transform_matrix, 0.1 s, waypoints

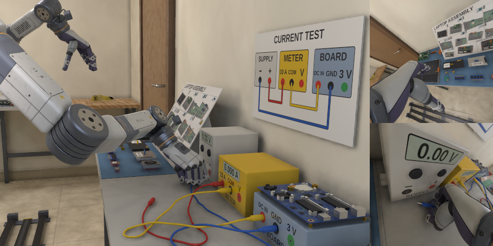R 589 -395 796, 18 0 -98, 22 -97 4, 0, tips 17 35 106, 18 57 108, 7 43 74, -10 40 66, -22 39 59. L 544 136 1127, 0 0 -100, -100 0 0, 96, tips 15 12 123, 21 -106 124, 4 -106 125, -13 -107 122, -28 -104 102. Base. Camera -143 -1071 1138, 71 69 -16, 70 -71 1
right matrix: 0.958 0.225 0.175 0.589 0.229 -0.973 -0.004 -0.395 0.170 0.044 -0.984 0.796; gripper: 0.000; thumb: 0.017 0.035 0.106; index: 0.018 0.057 0.108; middle: 0.007 0.043 0.074; ring: -0.010 0.040 0.066; little: -0.022 0.039 0.059
left matrix: 0.000 -1.000 -0.001 0.544 -1.000 0.000 -0.001 0.136 0.001 0.001 -1.000 1.127; gripper: 0.096; thumb: 0.015 0.012 0.123; index: 0.021 -0.106 0.124; middle: 0.004 -0.106 0.125; ring: -0.013 -0.107 0.122; little: -0.028 -0.104 0.102
base: 0.000 0.000 0.000

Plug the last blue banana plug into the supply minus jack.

right matrix: 0.957 0.228 0.177 0.589 0.232 -0.973 0.001 -0.395 0.172 0.040 -0.984 0.796; thumb: 0.018 0.041 0.102; index: 0.020 0.049 0.103; ring: -0.010 0.040 0.064; little: -0.021 0.039 0.059
left matrix: 0.000 -1.000 -0.001 0.544 -1.000 0.000 0.000 0.136 0.000 0.001 -1.000 1.127
base: 0.000 0.000 0.001
